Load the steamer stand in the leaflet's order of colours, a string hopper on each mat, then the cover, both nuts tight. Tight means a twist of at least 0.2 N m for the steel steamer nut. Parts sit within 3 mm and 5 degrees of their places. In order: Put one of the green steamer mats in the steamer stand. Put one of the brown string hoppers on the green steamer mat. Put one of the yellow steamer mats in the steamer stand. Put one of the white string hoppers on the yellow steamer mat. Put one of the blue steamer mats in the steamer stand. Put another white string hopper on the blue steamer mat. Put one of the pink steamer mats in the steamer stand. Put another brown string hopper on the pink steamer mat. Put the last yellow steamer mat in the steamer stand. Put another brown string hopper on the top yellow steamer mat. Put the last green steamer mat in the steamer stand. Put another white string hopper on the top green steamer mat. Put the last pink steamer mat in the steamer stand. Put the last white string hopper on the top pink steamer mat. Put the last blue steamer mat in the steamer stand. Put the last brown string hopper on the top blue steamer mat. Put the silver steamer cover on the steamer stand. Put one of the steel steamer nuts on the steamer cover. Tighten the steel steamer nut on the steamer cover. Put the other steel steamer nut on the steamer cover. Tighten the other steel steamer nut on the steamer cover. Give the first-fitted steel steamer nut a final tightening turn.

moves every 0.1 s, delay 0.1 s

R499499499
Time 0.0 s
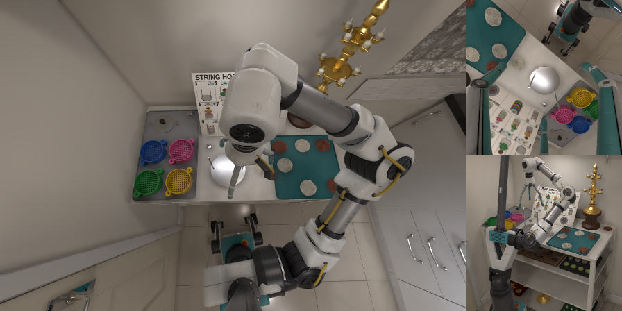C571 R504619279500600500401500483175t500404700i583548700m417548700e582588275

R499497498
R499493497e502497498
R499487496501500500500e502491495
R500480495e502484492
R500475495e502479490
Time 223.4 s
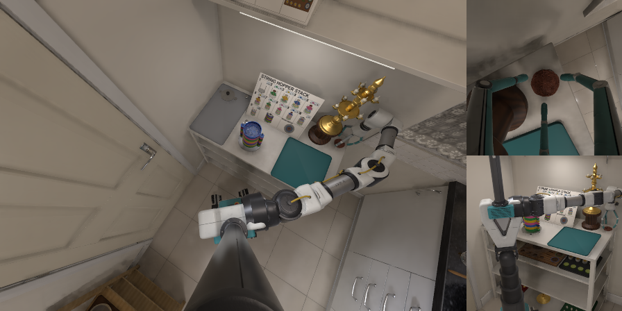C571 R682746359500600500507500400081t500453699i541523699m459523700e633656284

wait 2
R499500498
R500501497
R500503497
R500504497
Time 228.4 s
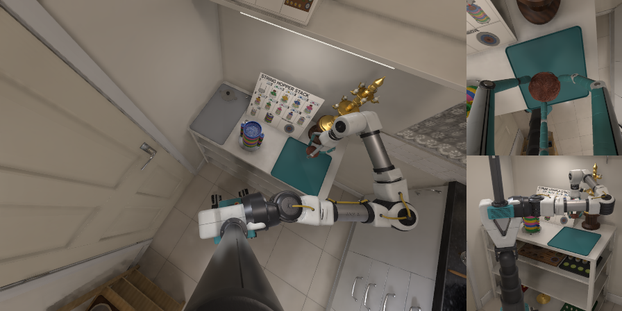C571 R606704327500600501527500404069t500461699i536520699m464521699e640651247

R432481525500492500500
R433482526500492500500
R433484527500493500500
R433487527500494501500
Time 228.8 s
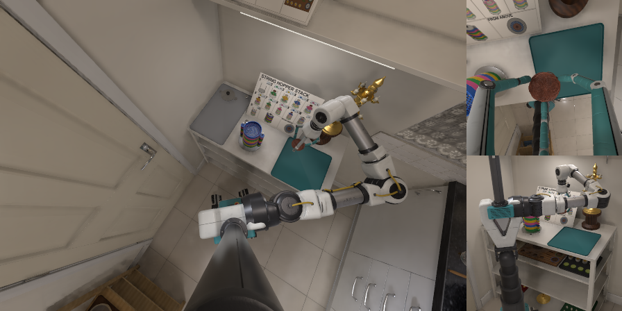C571 R584698335500600500536500407069t500461699i536520699m464521699e638650270

R432490529500495501500e474496569
R432493529500495500500e470496567
R433496530500496500500e466494564
R433499531501497500500e462498560
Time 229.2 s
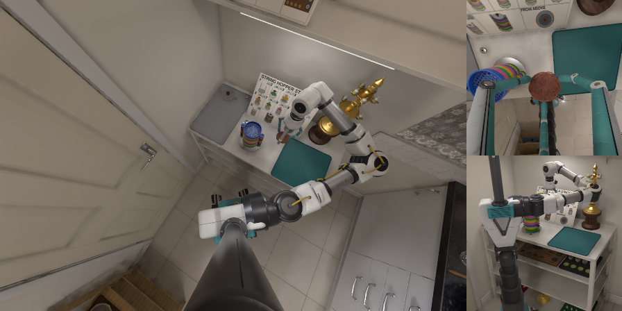C571 R563695345500600500542500409069t500461699i536520699m464521699e629650294

R434500532501497500500e459499557
R435502532e456499553
R439505530500498501500e457499546
R445508527501498501500
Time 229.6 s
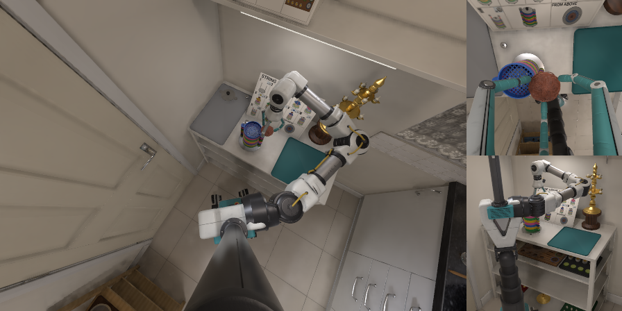C571 R542695355501600500545499411069t500461699i536520699m464521699e615647314

R460513518
R475516510501499500500
R488513504
hold
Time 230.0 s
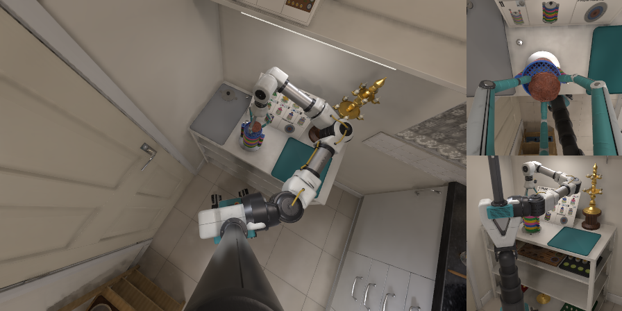C571 R528699362500600500547500412069t500461699i536520699m464521699e605648325

hold
hold
hold
R499505499
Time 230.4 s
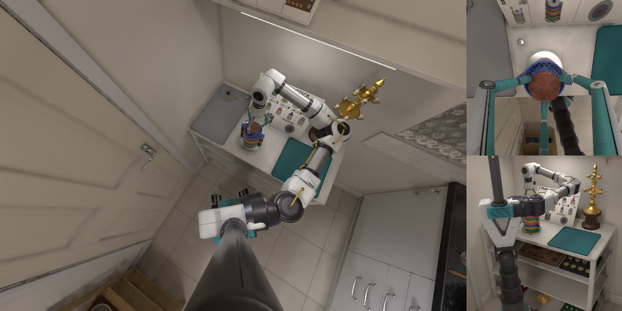C571 R527701363500600500547500412069t500461699i536520699m464521699e604649325

R499511500
R499515500
R499516500
R499514499
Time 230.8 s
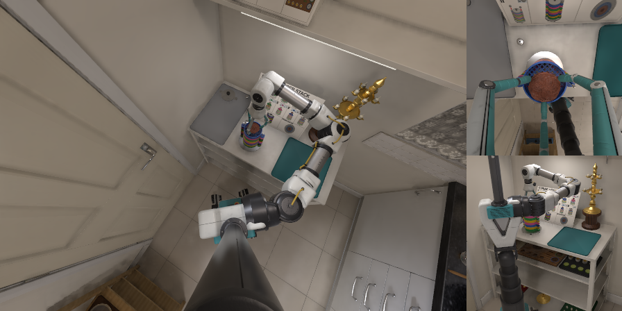C571 R527704363500600500547500412069t500461699i536520699m464521699e604650325

R499511499
R499507499
Rt500505499i493497499m507496499
Rt500502500i498499500m502499500
